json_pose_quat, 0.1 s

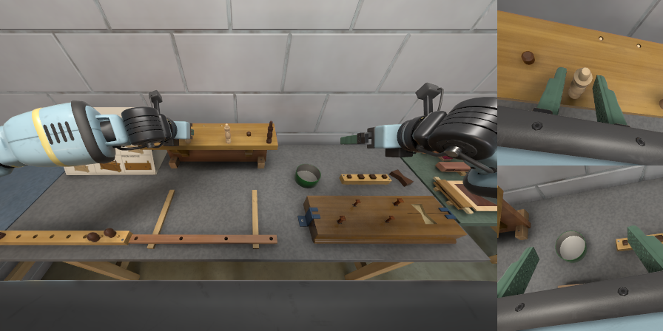R 506 -323 1116, 74 6 -67, 8 -100 0, 110. L 614 219 1063, 78 -4 -62, -6 -100 0, 34. Base. Head 0 47. Camera 142 0 1400, 68 0 -73, 0 -100 0
{"right": {"position": [0.506, -0.323, 1.116], "rotation": [0.016, -0.912, -0.036, -0.408], "gripper": 0.110}, "left": {"position": [0.614, 0.219, 1.063], "rotation": [0.011, 0.900, -0.027, 0.434], "gripper": 0.034}, "base": [0.000, 0.000, 0.000], "head": [0.000, 0.820]}

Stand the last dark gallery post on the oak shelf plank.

{"right": {"position": [0.506, -0.323, 1.115]}, "left": {"position": [0.594, 0.223, 1.084], "rotation": [0.010, 0.900, -0.024, 0.434]}}
